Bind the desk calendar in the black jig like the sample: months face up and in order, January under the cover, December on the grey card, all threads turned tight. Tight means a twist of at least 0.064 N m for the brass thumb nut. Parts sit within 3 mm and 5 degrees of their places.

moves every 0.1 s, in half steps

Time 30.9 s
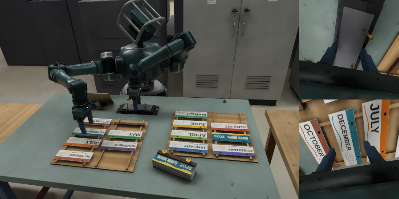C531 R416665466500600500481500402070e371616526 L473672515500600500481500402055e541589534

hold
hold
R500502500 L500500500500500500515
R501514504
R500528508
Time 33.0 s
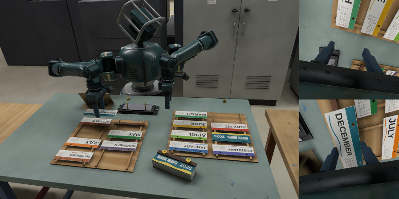C531 R433654482500600499481499402055e373611527 L516655489500600500482500402070e570592541

R577496568e520482489 L576500456
R578498570e526480486 L561502463500498498500
R580498570e533476484 L553500469
R580498570e539476481 L547500473
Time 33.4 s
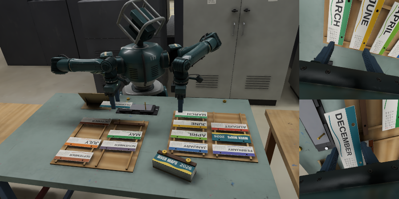C531 R450654497500600499481499402055e378606524 L530655482500600500482500402070e575595542

R575498567e545476480 L542500476
R572498564e547474481 L536500479
R560502554e544478486 L522500487
R549504542e536484488
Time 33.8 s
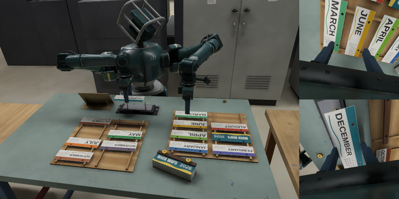C531 R464654510499600499481499402055e389600520 L536655478500600500482500402070e576597542

R541508536e532488488
R538510532e532490488
R533512529e531490491
R528514524 L500500500
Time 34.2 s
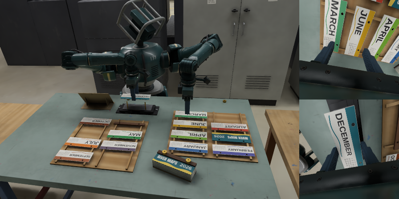C531 R472656517500600499481499402055e396598517 L536655478500600500482500402070e576597542

R516510515
R505504505
hold
hold
R500500498
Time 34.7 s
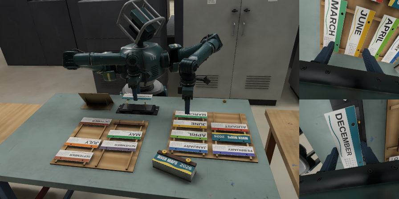C531 R473657518500600500481500402055e398597517 L536655478500600500482500402070e576597542

R499502494
R498504490
R497504488
R497504488
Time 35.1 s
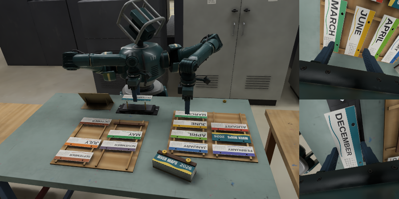C531 R473658516500600500481500402055e398598516 L536655478500600500482500402070e576597542

R498504490500498500500
R498504492
R499508494
R500510498
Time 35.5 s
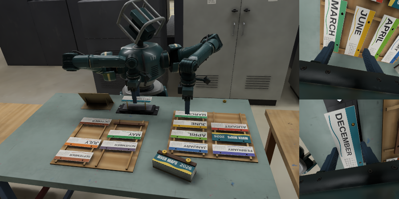C531 R472659514500600500481500402055e397599516 L536655478500600500482500402070e576597542

R500510500
R500510500
R500512500
R500512500
